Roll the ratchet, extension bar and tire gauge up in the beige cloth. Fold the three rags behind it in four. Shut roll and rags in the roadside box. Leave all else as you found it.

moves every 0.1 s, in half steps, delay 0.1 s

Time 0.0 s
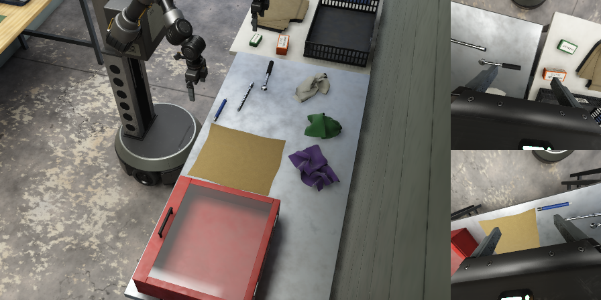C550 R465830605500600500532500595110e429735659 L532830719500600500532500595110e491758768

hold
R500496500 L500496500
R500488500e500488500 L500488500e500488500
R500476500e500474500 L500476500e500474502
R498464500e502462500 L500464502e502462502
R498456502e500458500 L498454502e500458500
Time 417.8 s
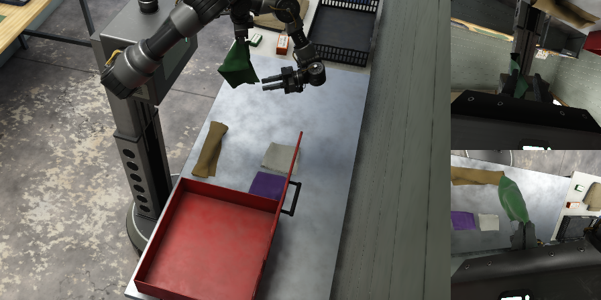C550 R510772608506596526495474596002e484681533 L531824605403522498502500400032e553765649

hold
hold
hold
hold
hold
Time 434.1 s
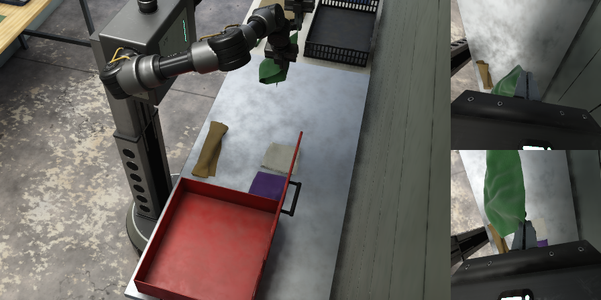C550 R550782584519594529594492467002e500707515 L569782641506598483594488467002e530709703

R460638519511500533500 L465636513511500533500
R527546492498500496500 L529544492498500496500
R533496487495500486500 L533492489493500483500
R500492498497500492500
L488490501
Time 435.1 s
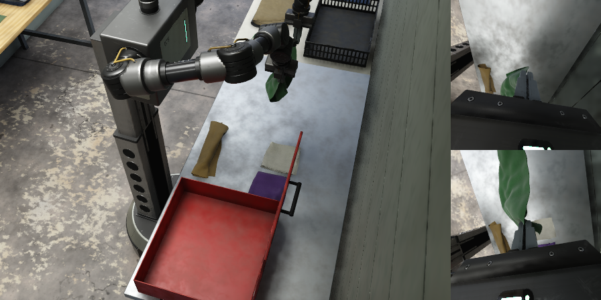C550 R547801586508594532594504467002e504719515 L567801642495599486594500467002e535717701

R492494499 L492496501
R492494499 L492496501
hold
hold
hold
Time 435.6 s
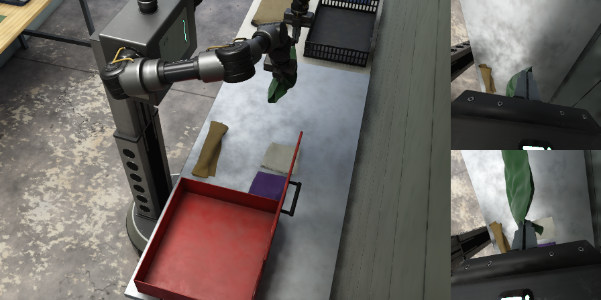C550 R546800586508594532594503467002e504719515 L565800643495599486594500467002e535717701

hold
hold
hold
hold
hold
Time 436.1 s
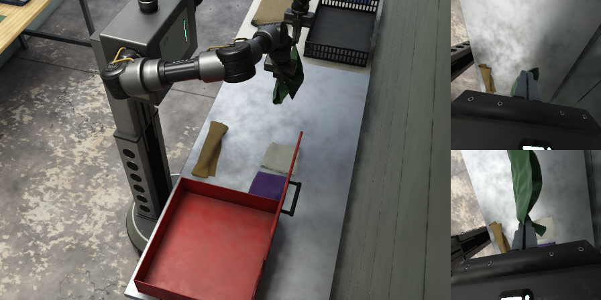C550 R546800586508594532594503467002e504719515 L566800643495599486594500467002e535717701

hold
hold
hold
hold
hold
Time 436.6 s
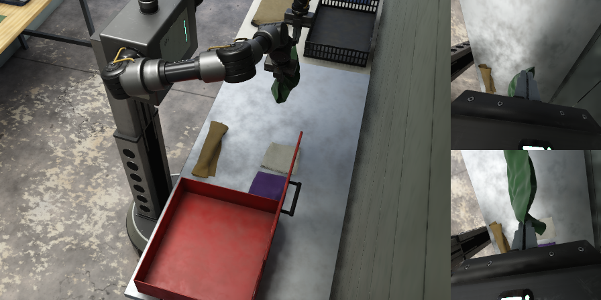C550 R546801586508594532594503467002e504719515 L566801643495599486594500467002e535717701

hold
hold
hold
hold
hold
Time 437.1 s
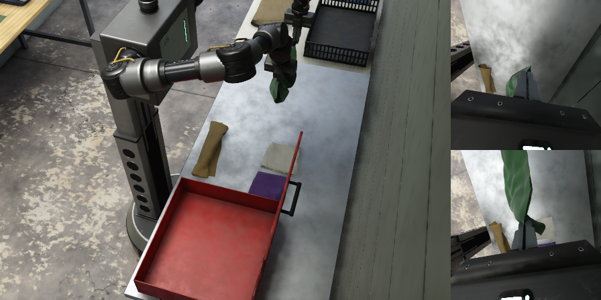C550 R546801586508594532594503467002e504719515 L566801643495599486594500467002e535717701

hold
hold
hold
hold
hold
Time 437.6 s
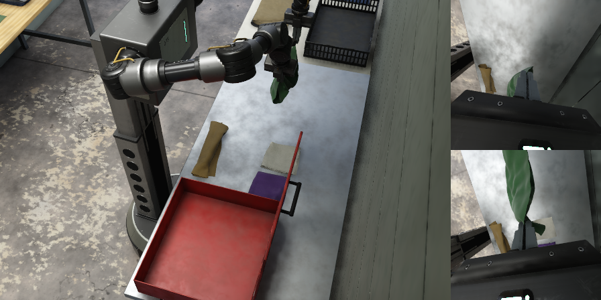C550 R546801586508594532594503467002e504719515 L566801643495599486594500467002e535717701

hold
hold
hold
hold
hold
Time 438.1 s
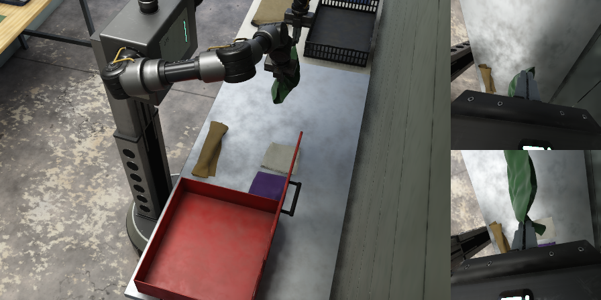C550 R546801586508594532594503467002e504719515 L566801643495599486594500467002e535717701

hold
hold
hold
hold
hold
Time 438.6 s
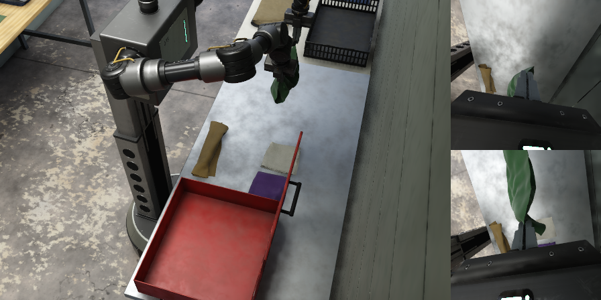C550 R546801586508594532594503467002e504719515 L566801643495599486594500467002e535717701

hold
hold
hold
hold
hold
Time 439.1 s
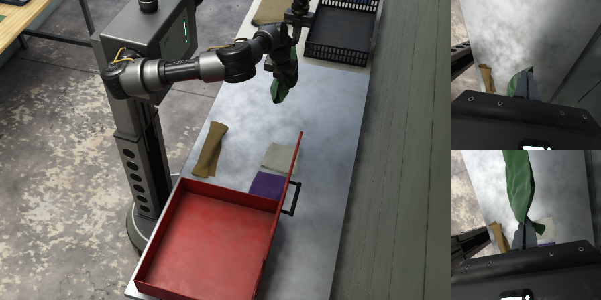C550 R546801586508594532594503467002e504719515 L566801643495599486594500467002e535717701

hold
hold
hold
hold
hold
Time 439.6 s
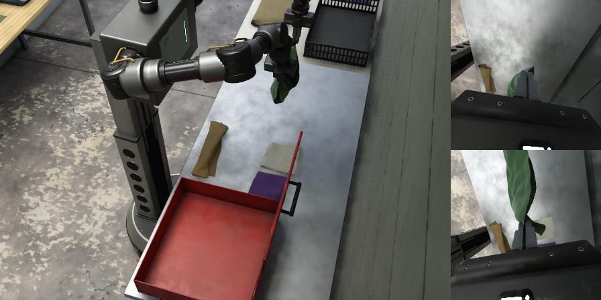C550 R546801586508594532594503467002e504719515 L566801643495599486594500467002e535717701

hold
hold
hold
R497510494506500497500 L497492494
R493518489512502495500 L493486487
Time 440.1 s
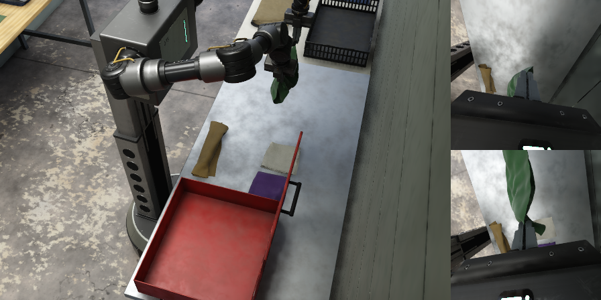C550 R546801586508594533594503467002e504719515 L566800643495599486594500467002e535717701

R491524487516504495500 L492480481498500500500
R491526487519504494500e495534443 L490478479496500502500
R491530491521502492500 L488476479
R492530497523502492500 L488474479496500502500
R494530501525504492500 L488474477496500502500
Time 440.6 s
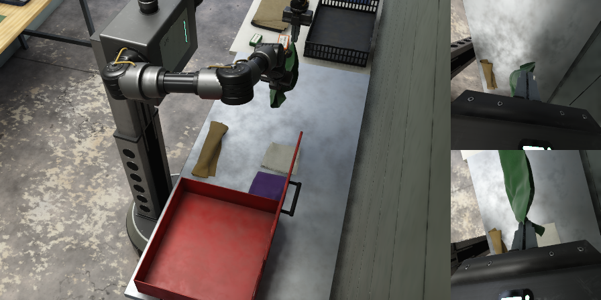C550 R544808583515587547594503465002e503727501 L563795638495599484594500467002e535715700

R496530502527504490500 L488472477496500502500
R496530504527504490500 L486470475496500502500
R495528506527504490500 L484470473496500502500
R497526510529504489500 L485468471496500502500
R497526514529504489500 L484468473494500501500
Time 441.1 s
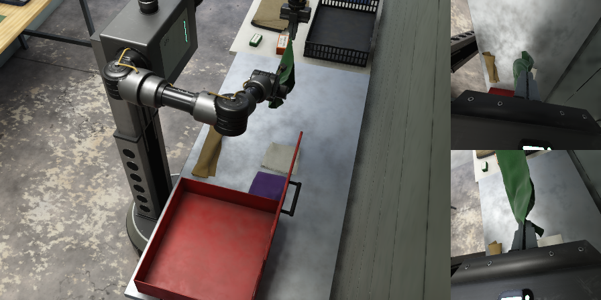C550 R543815585524572565593503463002e499745488 L560787632494598481594500467002e534712699

R499524514529504489500 L484468473
R499522516529504489500 L486468473496500502500e497480492
R500518518529504489500 L486468473496500504500e497480492
R500516518527504488500 L486470473494500503500e497484494
R502512520527504488500 L486470475
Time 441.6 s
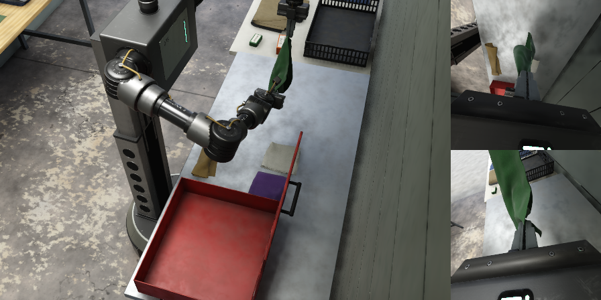C550 R543821589532550580592504461002e493766480 L556779624492597476594500467002e534707697

R502508524525504488500 L486470477496500502500
R504506524525504488500 L486472477496500502500
R504502524523504490500 L488476477496500502500
R504500524521504490500 L490476479496500502500
R504498522519504492500 L490478481
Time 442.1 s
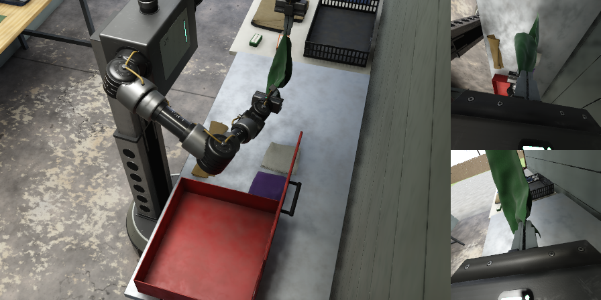C550 R544823595539528588591503458002e487783482 L552772618490596473594500467002e533704694

R502498520517502493500 L491480483496500500500
R502496518515502493510 L491484485
R501496510508502495506 L495490493
R500498502504500498515
R500500496
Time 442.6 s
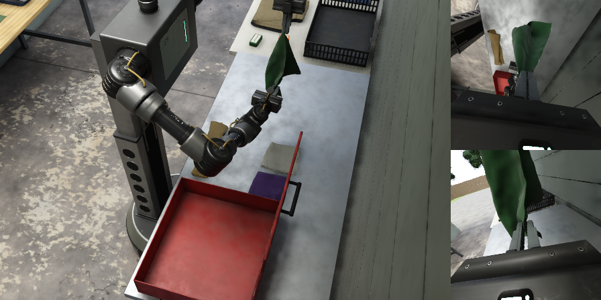C550 R545822599542515589590503457007e484792486 L551768615490595471594499467002e533702693

R499504494500500500521
R493506487502502500500
R488506477504504498505
R481510462506504497500
R472512451506504497504
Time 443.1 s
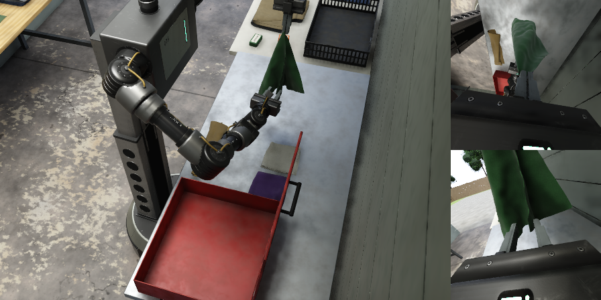C550 R543823596543513589590503456033e482793483 L551768615490595471594500467002e533702693

R469516445506504497500e460512458
R471518443506504497500
R471522445506502497500
R469522447506502497500 L500500500
R468524449506502499500
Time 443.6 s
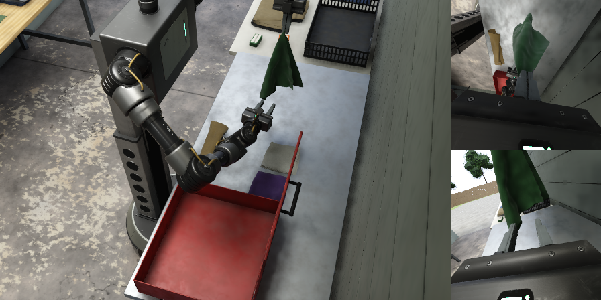C550 R535828581547507588588503453037e471797473 L551768615490595471594500467002e533702693

R470524449506504499503
R470524451
R474524456504502498500
R481518468
R486514479502500498500
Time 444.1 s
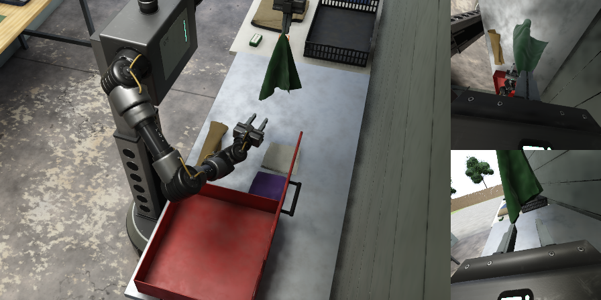C550 R527835569549503587587504451040e459800466 L551768615490595471594499467002e533702693

R493506489
hold
hold
R500500500
hold
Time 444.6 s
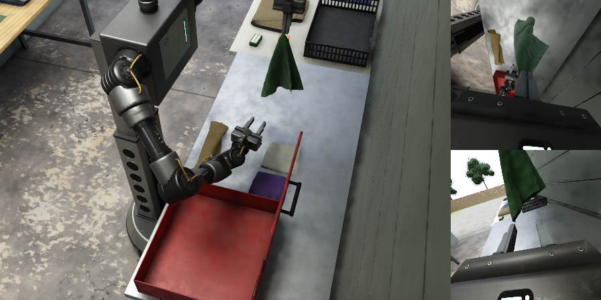C550 R526836567549502587587504451040e457800465 L551768615490595471594499467002e533702693

L502500500
R502500500 L504500500
hold
R502500500
hold
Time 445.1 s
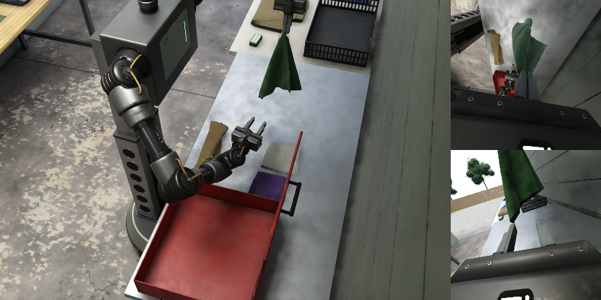C550 R526836567549502587587504451040e457800465 L551768615490595471594500467002e533702693

hold
hold
hold
hold
hold
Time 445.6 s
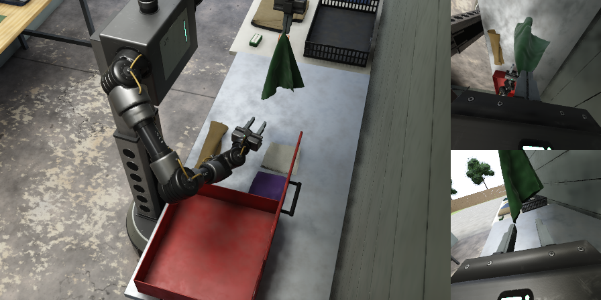C550 R527836567549502587587504451040e457800465 L551768615490595471594499467002e533702693

hold
hold
hold
hold
hold
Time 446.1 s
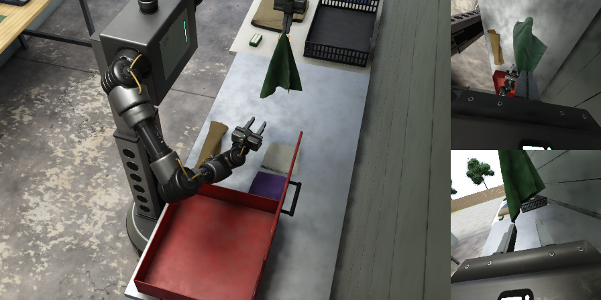C550 R527836567549502587587504451040e457800465 L551768615490595471594499467002e533702693

hold
hold
hold
hold
hold
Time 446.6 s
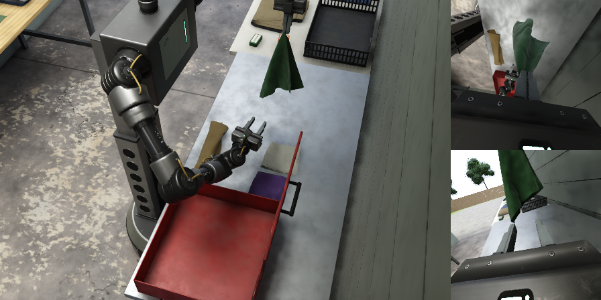C550 R527836567549502587587504451040e457800465 L551768615490595471594499467002e533702693

hold
hold
hold
hold
hold
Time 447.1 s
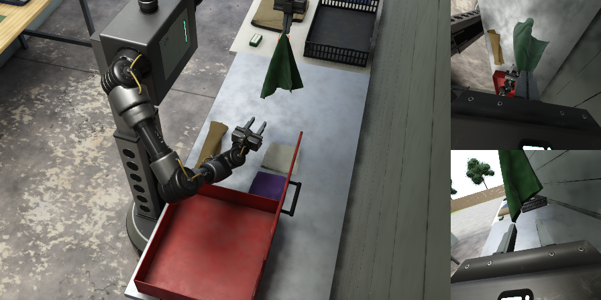C550 R527836567549502587587504451040e457800465 L551768615490595471594499467002e533702693

hold
hold
hold
hold
hold
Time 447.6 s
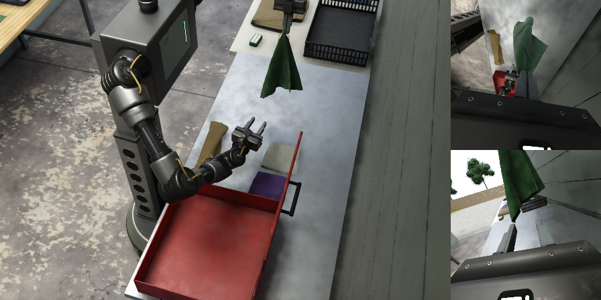C550 R527836567549502587587504451040e457800465 L551768615490595471594499467002e533702693

hold
hold
hold
hold
hold
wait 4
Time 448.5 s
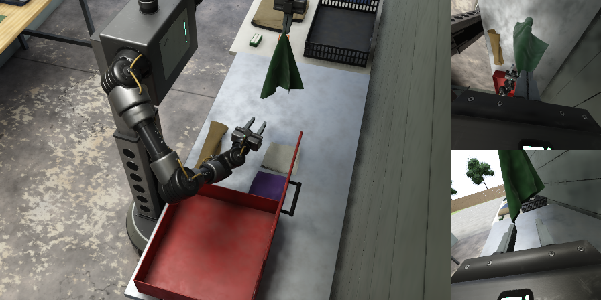C550 R527836567549502587587504451040e457800465 L551768615490595471594499467002e533702693

hold
hold
hold
hold
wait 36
R514494503498498500500
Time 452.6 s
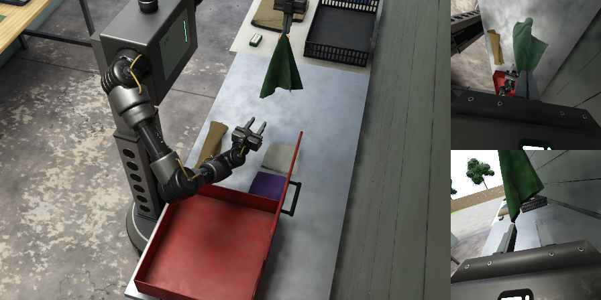C550 R527836567549502587587504451040e457800465 L551768615490595471594499467002e533702693

R530488507496494500500
R545482510494488499500
R555480513492484501500
R559476515492484501500
R557476517492484501500 L500500500
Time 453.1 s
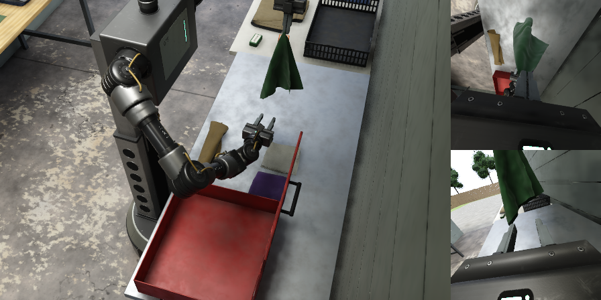C550 R537832569540506591591502459040e465796467 L551768615490595471594499467002e533702693

R555476517492482501500
R555476515490482501497
R557476517488480501500
R555478519488478503500
R550480522488476501500
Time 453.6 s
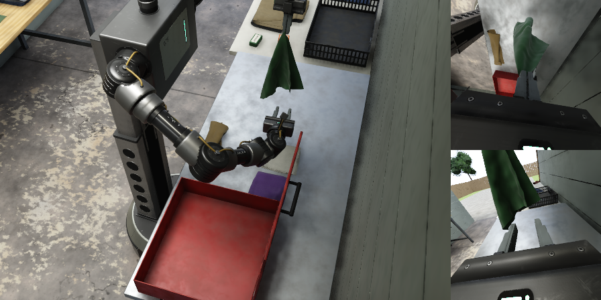C550 R552826573524514596597500476037e481785476 L551768615490595471594499467002e533702693

R544482524486474501500
R531486531486474501500
R519492538486476501497
R508496547484480501500
R502498550484482501500
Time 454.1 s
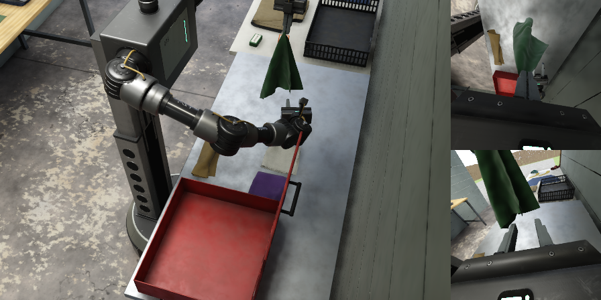C550 R560822581502526597600500498037e497775493 L551768615490595471594500467002e533702693

R494500542486486499500
R488502525490490499500
R489502511
hold
hold
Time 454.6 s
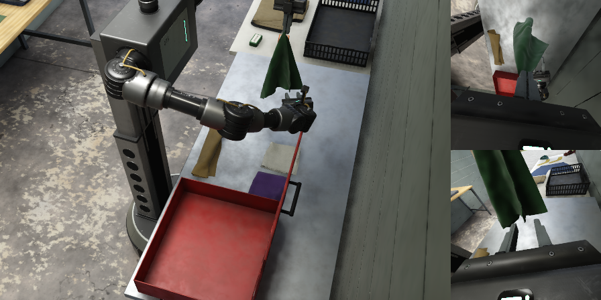C550 R559823589493534594600500508034e502769504 L551768615490595471594499467002e533702693

hold
R500500500500498500500
hold
R500500502500500500500
hold
